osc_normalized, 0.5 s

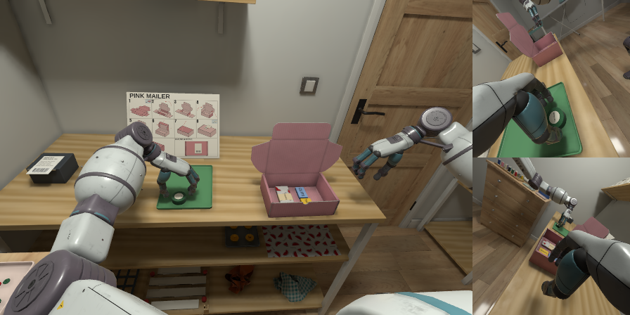R 717 -212 152, 0 17 -98, -1 98 17, 50, tips 21 23 153, 30 93 155, 6 93 155. L 741 470 50, 0 0 -100, -20 98 0, 67, tips 21 -14 153, 30 -102 155, 5 -101 155. Base. Camera 89 338 649, 82 -9 -56, -7 -100 6

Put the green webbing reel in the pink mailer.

[0.000, 0.000, 0.000, 0.000, 0.000, 0.000, 0.16, 0.000, 0.000, 0.000, 0.000, 0.000, 0.000, 0.000, 0.000, 0.000, 0.001, 0.001, -0.116, 0.000, 0.000, 0.000, -0.13, 0.000, 0.000, 0.000, 0.000, 0.000, 0.000, 0.000, 0.000, 0.000, 0.000, 0.000, 0.000]
